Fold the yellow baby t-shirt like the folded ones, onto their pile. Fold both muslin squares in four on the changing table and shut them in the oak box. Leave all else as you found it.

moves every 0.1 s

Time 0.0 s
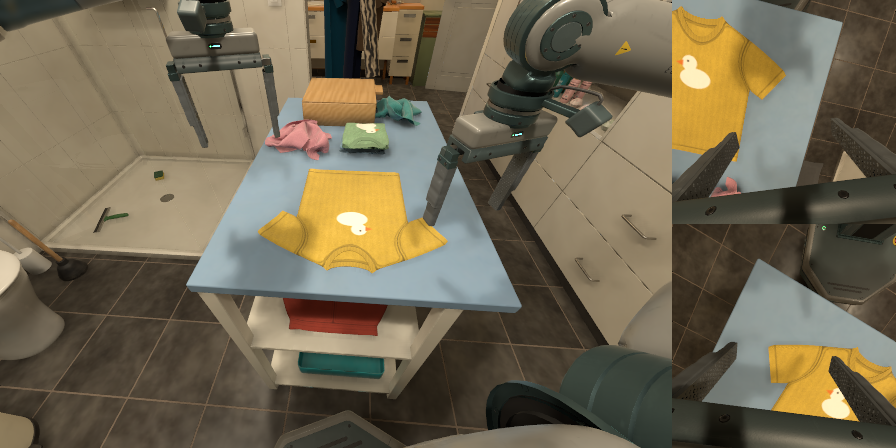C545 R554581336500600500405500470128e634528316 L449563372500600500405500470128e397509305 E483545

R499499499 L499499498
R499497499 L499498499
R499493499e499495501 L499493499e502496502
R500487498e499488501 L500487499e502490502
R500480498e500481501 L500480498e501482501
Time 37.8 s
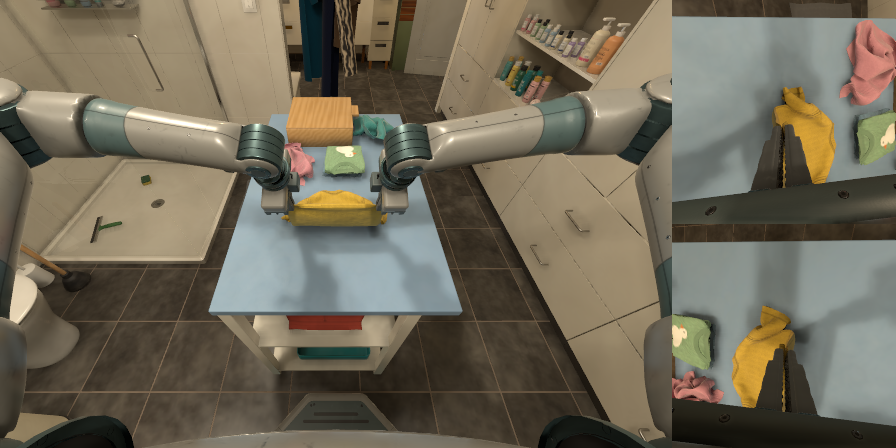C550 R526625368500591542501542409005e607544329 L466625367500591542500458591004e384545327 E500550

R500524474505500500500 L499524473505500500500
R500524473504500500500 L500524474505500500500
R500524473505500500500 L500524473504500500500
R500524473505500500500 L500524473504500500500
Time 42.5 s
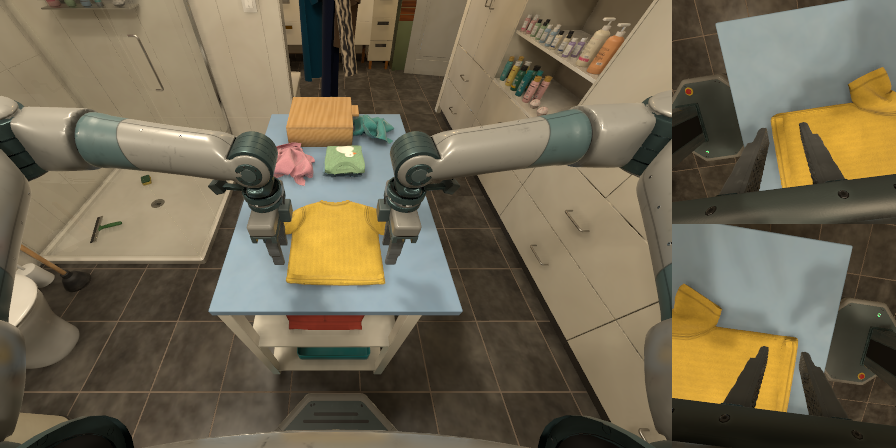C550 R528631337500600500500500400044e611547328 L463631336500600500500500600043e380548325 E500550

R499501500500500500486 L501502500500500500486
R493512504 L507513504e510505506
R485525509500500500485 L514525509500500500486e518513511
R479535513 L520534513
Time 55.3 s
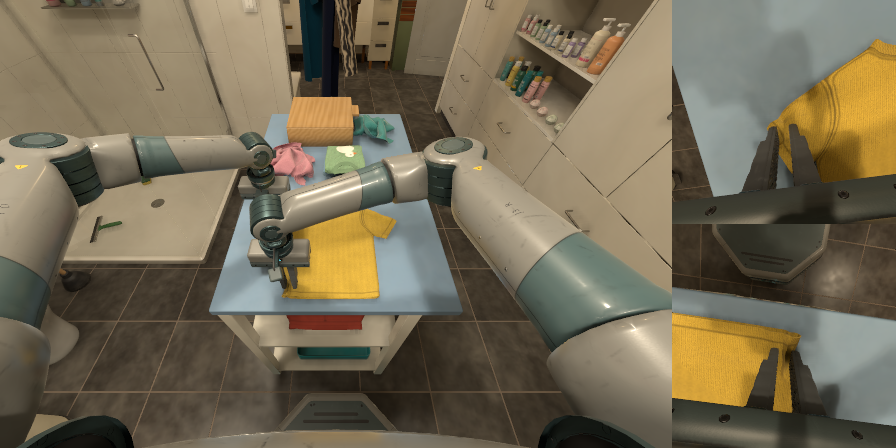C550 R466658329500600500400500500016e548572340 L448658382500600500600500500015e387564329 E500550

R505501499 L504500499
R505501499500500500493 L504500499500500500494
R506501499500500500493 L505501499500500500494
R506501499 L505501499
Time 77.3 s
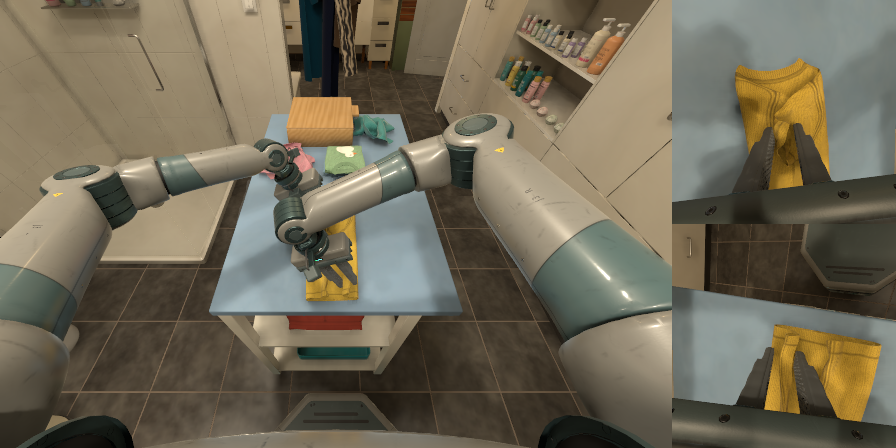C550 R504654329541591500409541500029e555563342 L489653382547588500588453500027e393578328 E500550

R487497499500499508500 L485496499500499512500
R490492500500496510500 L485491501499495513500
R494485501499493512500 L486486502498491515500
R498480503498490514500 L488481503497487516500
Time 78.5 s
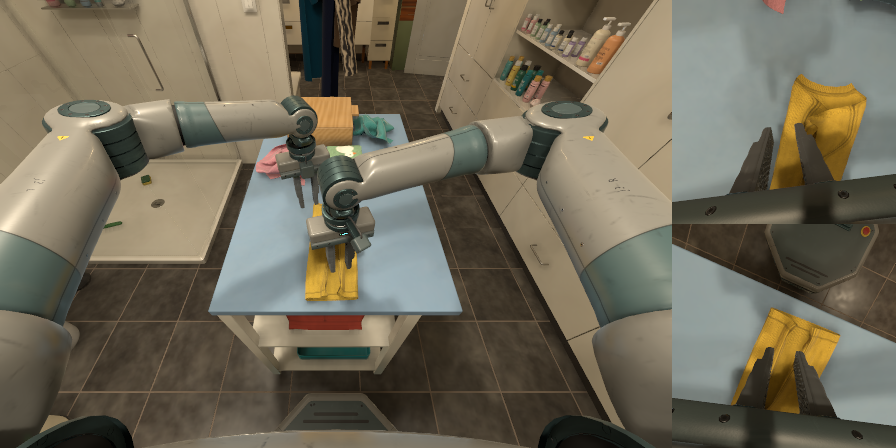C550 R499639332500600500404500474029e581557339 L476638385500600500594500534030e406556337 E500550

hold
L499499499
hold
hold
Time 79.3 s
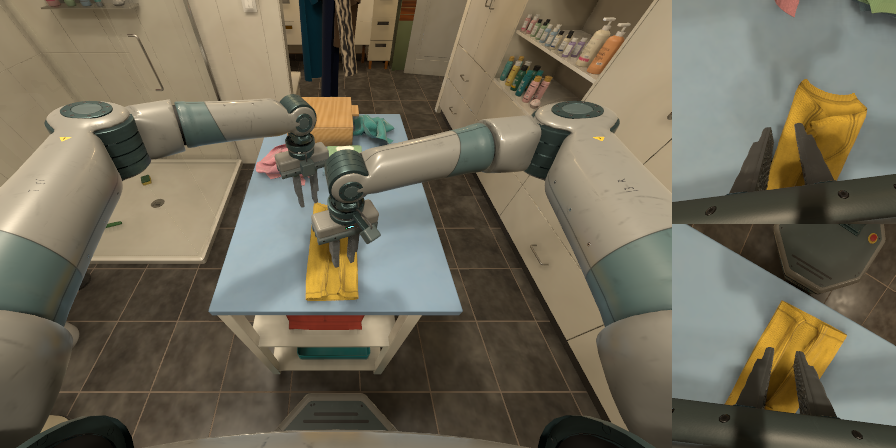C550 R501639337499600500408499462029e585556338 L475639387502600499589499546030e407557337 E500550

R515498529501479503500e521495494 L498500508499479497500e501506500
R515498529501479503500 L498499508499479497500e501503500
R515497528502479503500 L498499509499479497500
R516499528502479502500 L498501508499479497500
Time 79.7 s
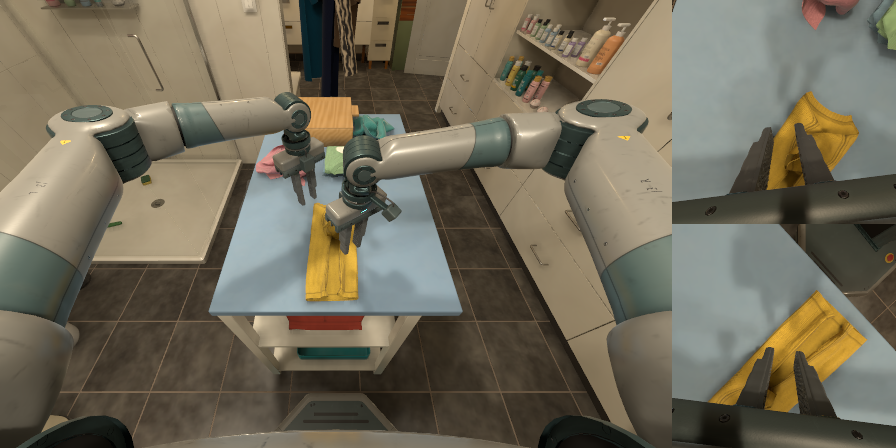C550 R506638345496600500418497443029e592555336 L475639389505600498577497564030e406558337 E500550

R515499528502479502500 L498501508499479497500
R515498529501479502500 L498500508499479497500
R514498528501479502500 L498500508499479497500
R514498529502479502500 L498500508499479497500
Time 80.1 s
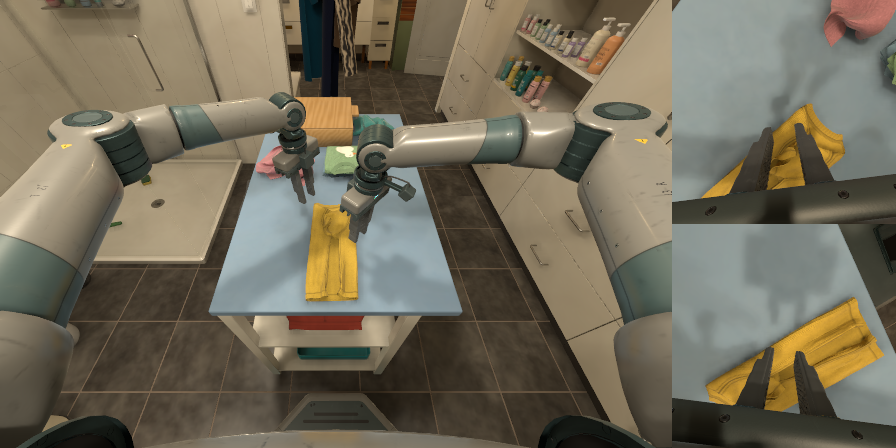C550 R511638357493600500437496422029e597555334 L474640393510600499556496583030e405559336 E500550

R513499529502479503500 L499500508499479497500
R510500531502479503500 L501501508498479497500
R505503535501480502500 L503503506497481498500e507503501
R499507539500481502500e484507506 L506505505496483499500
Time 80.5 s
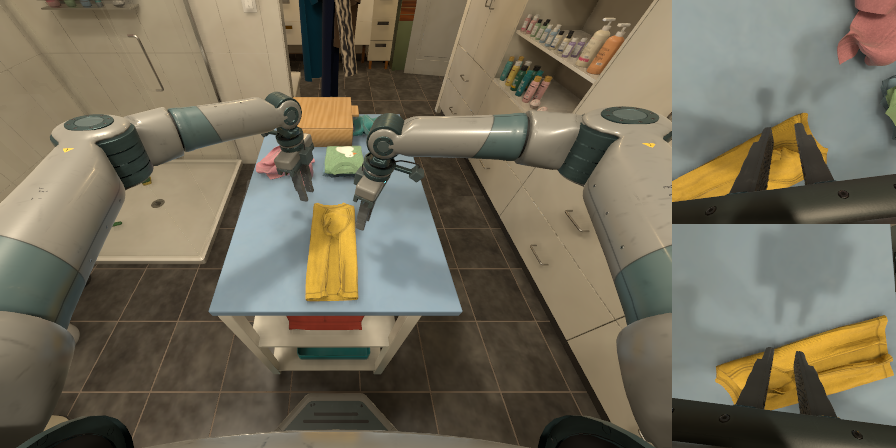C550 R515639368490599499458495409029e598556334 L474641396513599499534496594030e405561336 E500550

R493509542500482502500 L508507503496485500500
R490510544500482502500 L509507503496486500500
R489511545500482502500 L510508501496486501500
R488512545500482502500 L511508501495486501500
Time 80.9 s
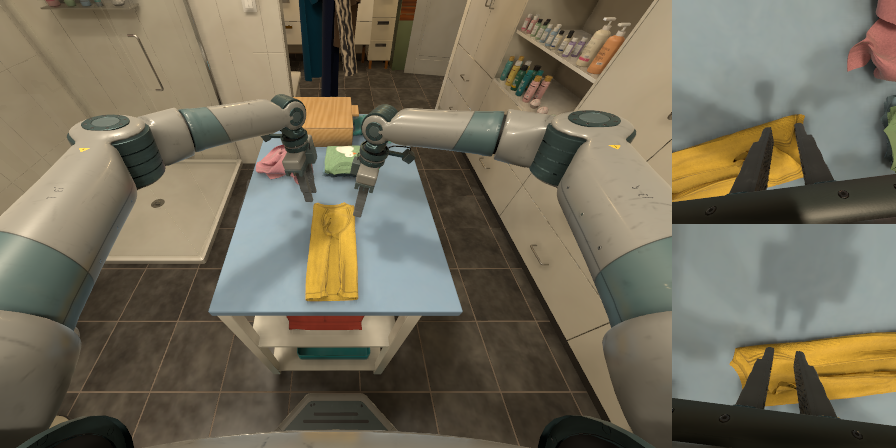C550 R512642382488599496479493403029e589560337 L477643397514599497517501599030e410562337 E500550

R488512546501482502500 L511508501495485501500
R488511544501483502500 L511508501495486500500
R492508530501488501500 L507505501497490500500
R495504515501493501500
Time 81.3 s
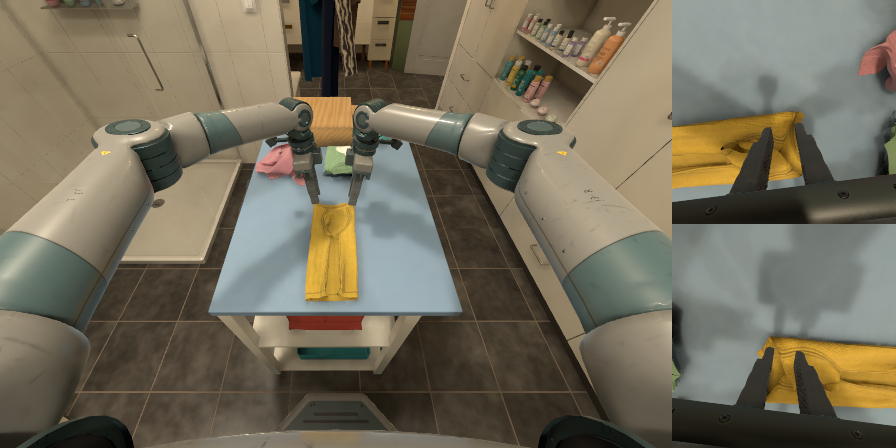C550 R508646397486599492498492400029e574565340 L481646398514599493501507600030e416564338 E500550

R499500503
hold
hold
hold
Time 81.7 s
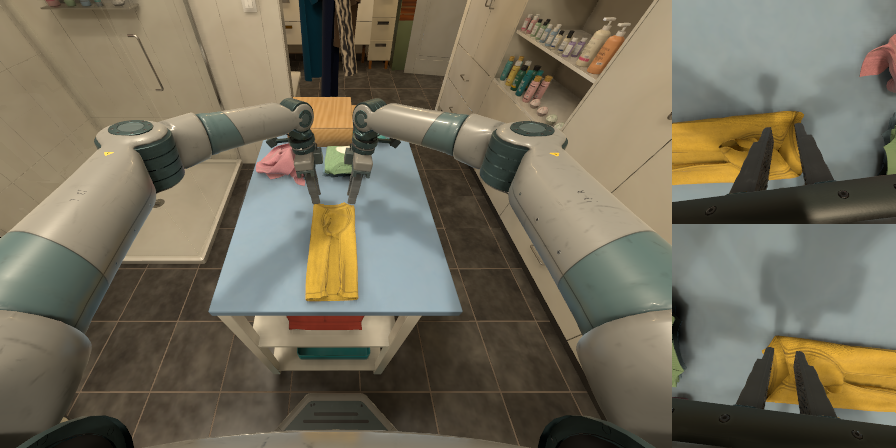C550 R508647398486599493501493400029e573565340 L481646398514599493500507600030e416564339 E500550

L500499499
R499499499
R499499499 L500499498
hold
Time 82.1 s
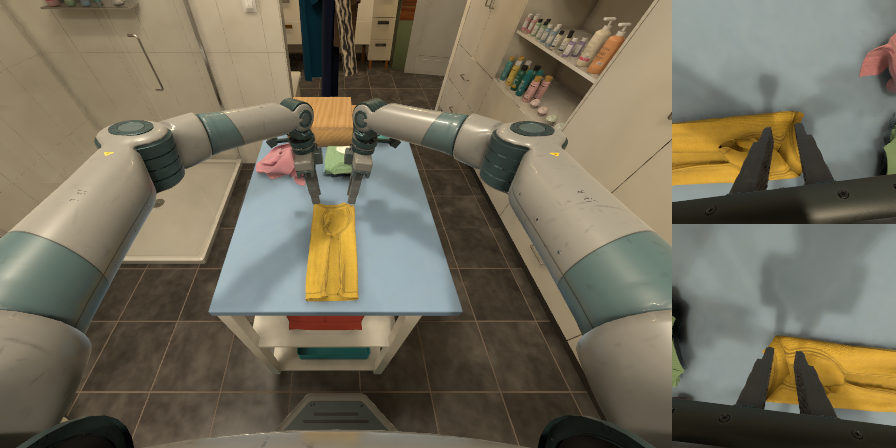C550 R508647398486599493501493400029e573565340 L481646398514599493500507600030e416564338 E500550

L499499499
hold
hold
hold
R495515499e485508502 L502515500
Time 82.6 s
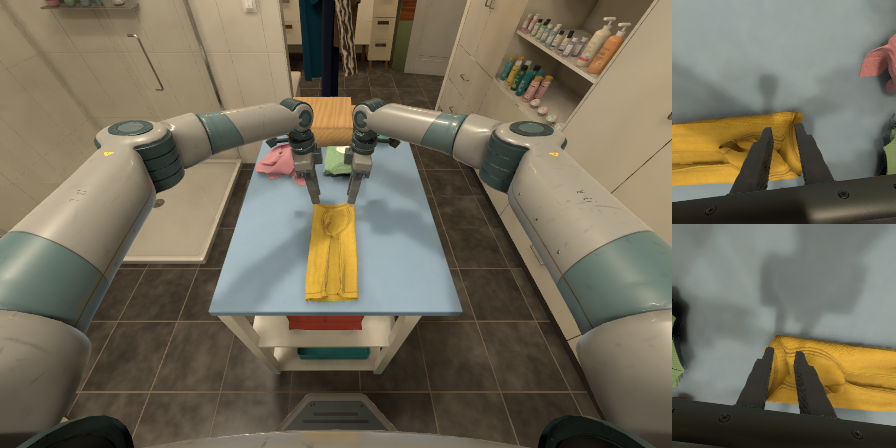C550 R508647398486599493501493400029e573565340 L480646398514599493500507600030e416565338 E500550

R490530500 L504529501
R490532500 L504532501
R494521500 L502521501
R499509500 L500510499
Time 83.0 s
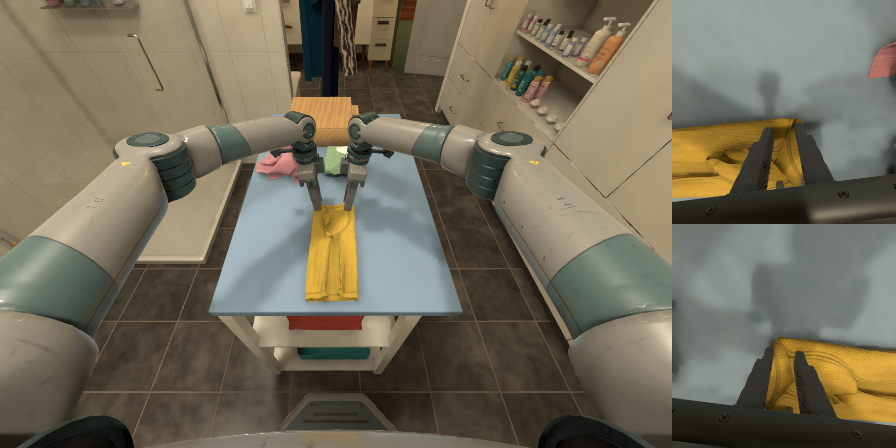C550 R505656399486599493501493400029e568570339 L482656399514599492500508600030e420570338 E500550

R500505498 L500505498501500500497
R500504498 L500505498
R500505498 L500505499
L500504499
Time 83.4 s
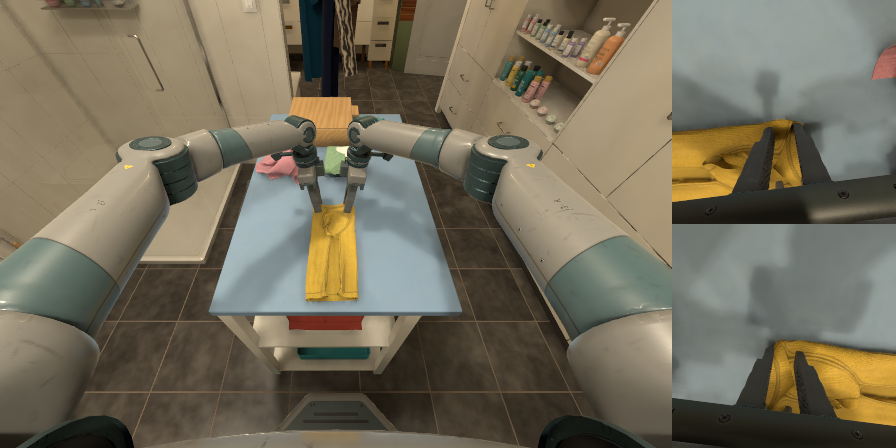C550 R505658399486599493501493400029e568571340 L481658399514599493500507600027e420572338 E500550

hold
hold
L500500498500500500503
hold
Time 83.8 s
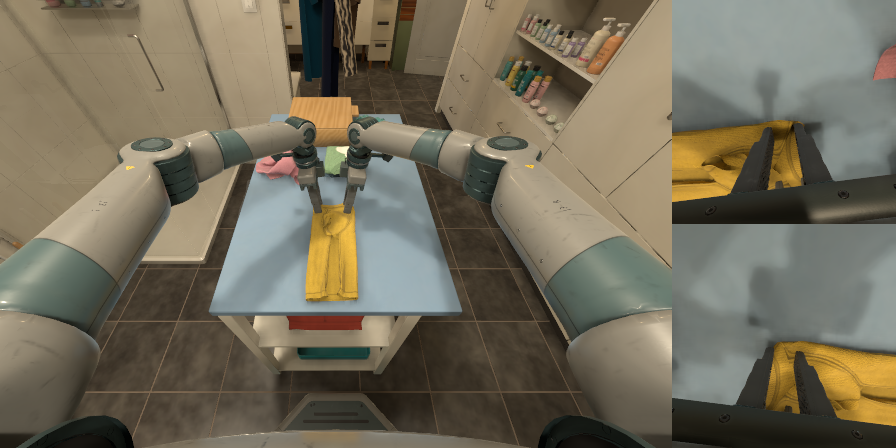C550 R505658399486599493501493400029e568572340 L482658399514599493500507600030e420572338 E500550

hold
L500500499500500500497
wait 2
L500500499500500500496
R500500499500500500497 L500500499500500500504
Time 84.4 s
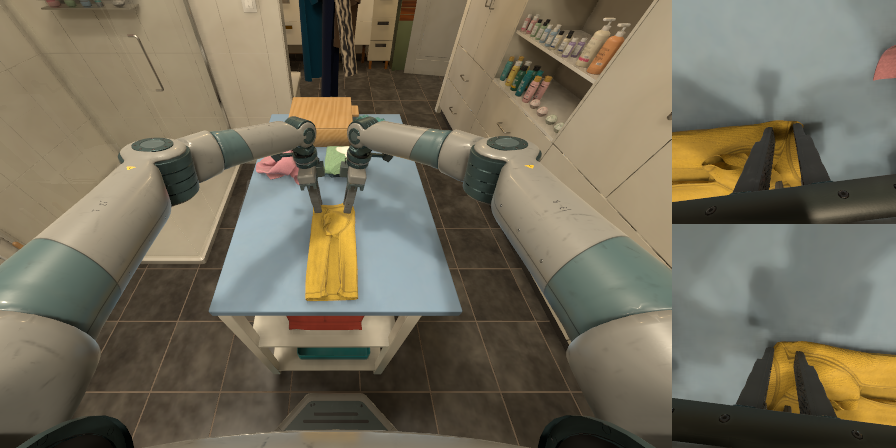C550 R505658399486599493501493400029e568572340 L482658399514599493500507600024e420572338 E500550

L500500498500500500509
hold
hold
hold
R500500498500500500496 L500500499500500500496
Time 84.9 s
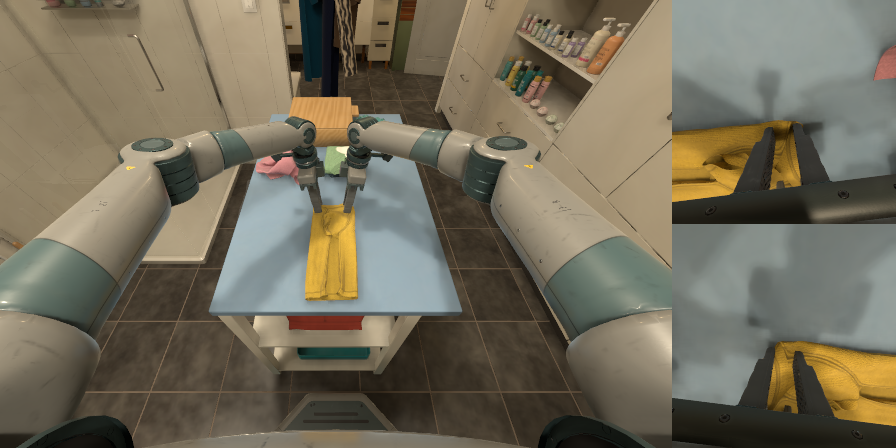C550 R505658399486599493501493400026e567572340 L482658399514599493500507600025e420572338 E500550

hold
hold
L500500498
R500500499500500500496 L500500498501500500495
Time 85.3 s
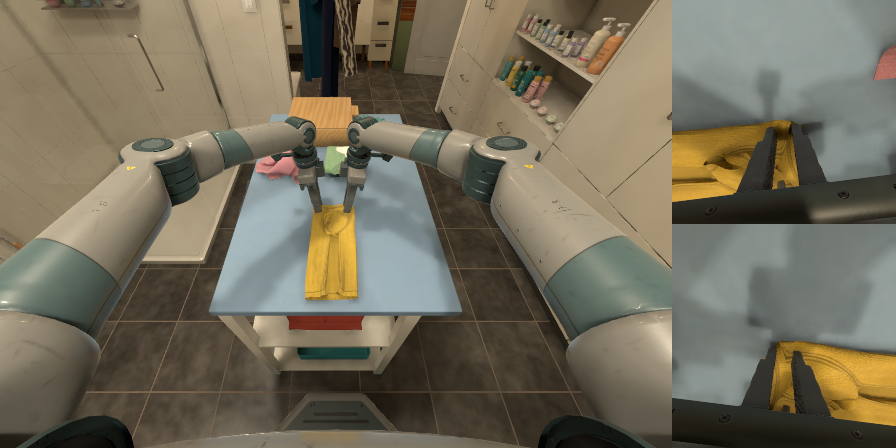C550 R505658399486599492501493400018e567572340 L482658399514599493500507600017e420572338 E500550

hold
hold
hold
R501500498501500500495 L500500499500500500496
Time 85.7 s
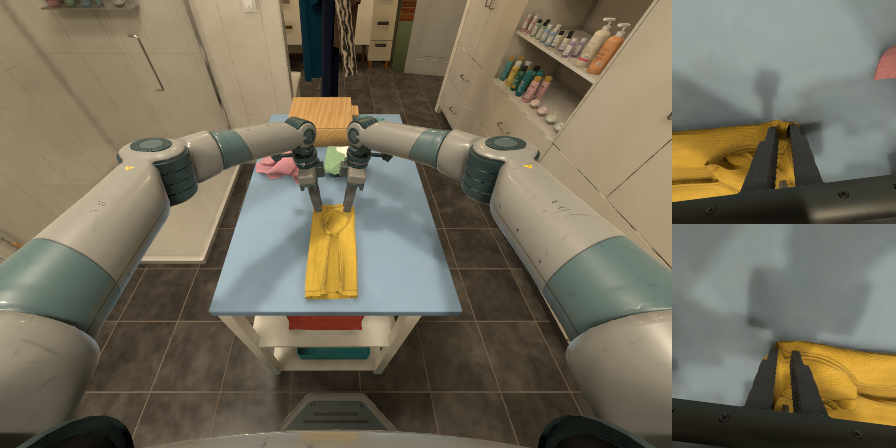C550 R505658399486599492501492400013e567572340 L482658399514599493500507600013e420572338 E500550

hold
hold
hold
hold
R500501499500500500494 L500500498500500500493
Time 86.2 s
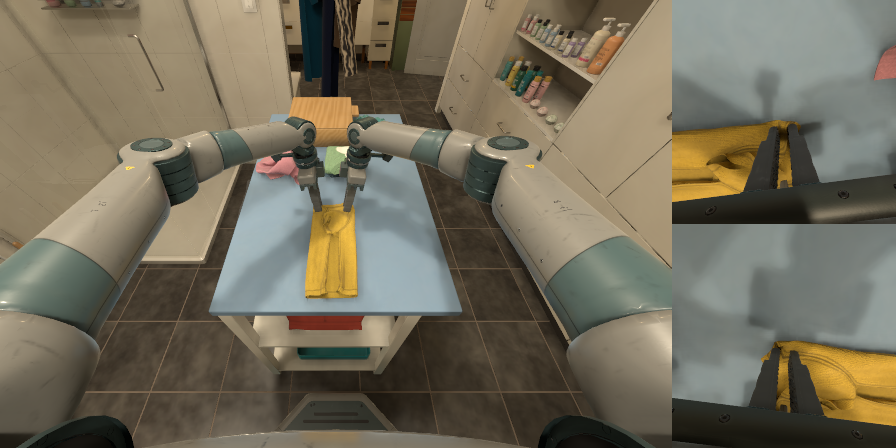C550 R505658399486599493501493400013e568572340 L482658399514599493500507600013e420572338 E500550

R500501498500500500494 L500500498500500500493
R500501498500500500495
hold
hold
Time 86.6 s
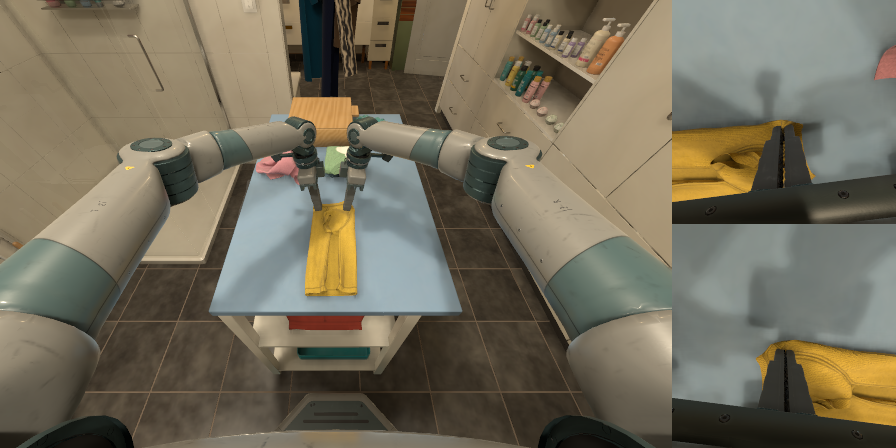C550 R505658399486599493501493400002e568572340 L482658399514599493500507600003e420572338 E500550

hold
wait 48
R501489498 L499488498501500500500
R500477497501500500500 L499476497e495486502
R500466494502500500500 L499465494502500500495e490478503
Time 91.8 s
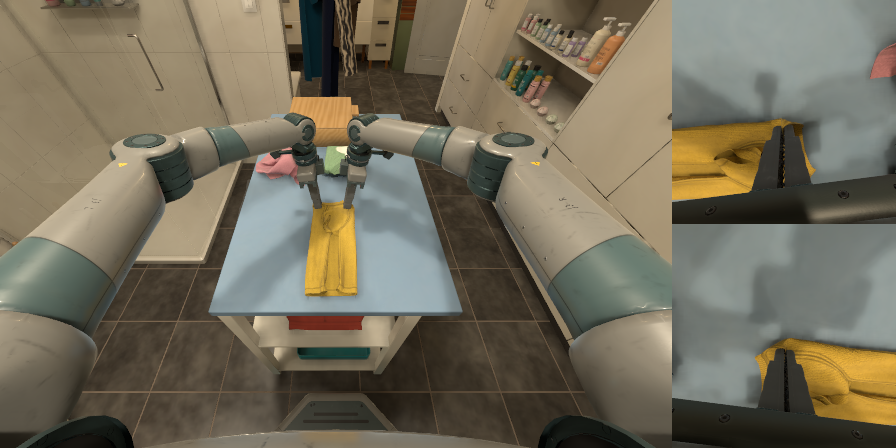C550 R505654398486599494501494400002e569570339 L481654398514599494500506600003e418570338 E500550

R500462491502500500500 L500462491502500500500
R501463487502500500500 L500462487502500500500
R500464485e512478501 L500464485502500500500
R500466483501500500500 L500466483502500500500
